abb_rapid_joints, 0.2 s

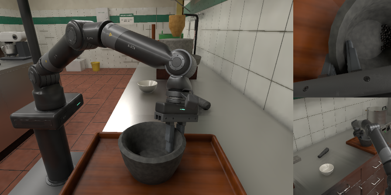R joints 30 56 -1 50 -20 69 39, 695 -465 919, -8 -34 -94, -88 -41 22, 17. Camera 649 -848 1219, -6 92 -37, 100 6 -2
MoveAbsJ [29.9,56.4,-1.3,49.5,-19.9,68.6,38.9], vmax, fine, tool0;
g_MoveTo 17.1;

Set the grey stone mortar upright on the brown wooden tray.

MoveAbsJ [30.2,57.0,-1.1,49.3,-19.9,68.8,38.0], vmax, fine, tool0;
g_MoveTo 42.1;
